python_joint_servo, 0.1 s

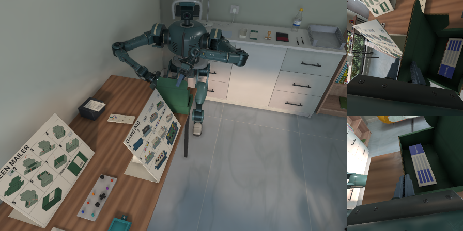R joints 84 47 -94 105 121 -43 -51, 445 -36 61, -2 77 -64, 100 2 0, 3. L joints 97 36 -80 104 65 -70 -24, 571 73 219, 67 -28 -69, -72 -1 -70, 30. Torso joints 263. Base. Camera 1690 354 1048, -71 -20 -68, -26 97 -1
right.servo_j([1.470, 0.812, -1.649, 1.824, 2.117, -0.759, -0.892])
right.gripper.move(0.003)
left.servo_j([1.695, 0.631, -1.394, 1.816, 1.130, -1.229, -0.421])
left.gripper.move(0.030)
torso.move(0.263)
base.move(0.000, 0.000, 0.000)

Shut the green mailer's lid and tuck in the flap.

right.servo_j([1.466, 0.804, -1.648, 1.816, 2.122, -0.767, -0.901])
right.gripper.move(0.000)
left.servo_j([1.812, 0.519, -1.379, 1.678, 1.283, -1.438, -0.432])
left.gripper.move(0.062)
